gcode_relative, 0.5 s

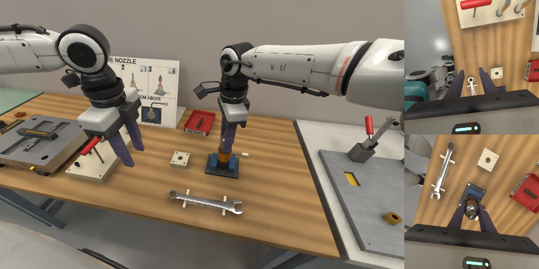R 515 83 126, 0 0 -100, 89 45 0, 38. L 348 298 168, 0 0 -100, 99 14 0, 45. Camera 148 29 499, 69 25 -68, 35 -94 0

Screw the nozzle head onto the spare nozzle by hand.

T1 G91 G1 X-0.5 Y-0.4 Z-0.4 A0.0 B0.0 C-36.7 S48.7
T2 G91 G1 X0.0 Y-0.1 Z0.0
